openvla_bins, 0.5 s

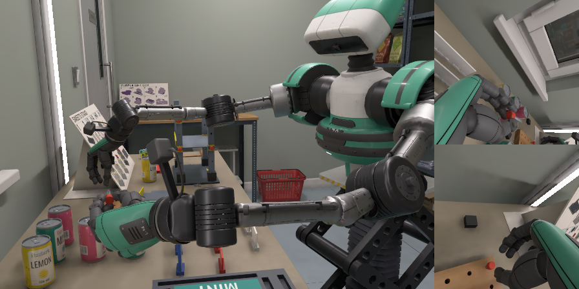R -331 102 1100, 2 98 20, -80 -10 59, 22, tips 15 28 125, 23 66 125, 7 65 125, -10 40 66, -21 39 60. L -170 90 613, -39 -19 90, 83 -50 25, 5, tips 16 -36 124, 25 -57 126, 6 -55 125, -10 -42 57, -22 -41 52. Base. Camera 1229, -2 -98 -20

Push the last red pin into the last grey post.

128 141 130 128 128 128 53 128 129 128 128 127 128 128 128 128 128 128 128 128 128 128 128 128 128 128 128 128 0 128 128 128 128 128 128 128 128 128 128 128 128 128 128 128 128 128 128
